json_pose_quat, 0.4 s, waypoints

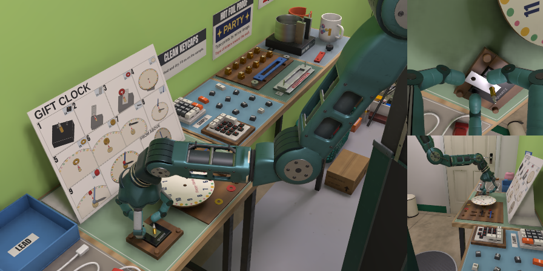R 446 -275 18, 0 0 -100, -51 86 0, 35, tips 0 -25 137, 23 13 137, -23 13 137. Base. Camera 674 491 852, -36 -72 -59, -89 45 0
{"arm": {"position": [0.446, -0.275, 0.018], "rotation": [0.003, -0.265, 0.964, 0.001], "gripper": 0.035, "thumb": [0.000, -0.025, 0.137], "index": [0.023, 0.013, 0.137], "middle": [-0.023, 0.013, 0.137]}, "base": [0.000, 0.000, 0.000]}

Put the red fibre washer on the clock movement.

{"arm": {"position": [0.410, -0.279, 0.052], "rotation": [0.003, -0.241, 0.970, 0.000], "gripper": 0.032, "thumb": [0.000, -0.024, 0.137], "index": [0.021, 0.012, 0.136], "middle": [-0.021, 0.013, 0.137]}, "base": [0.000, 0.000, 0.001]}
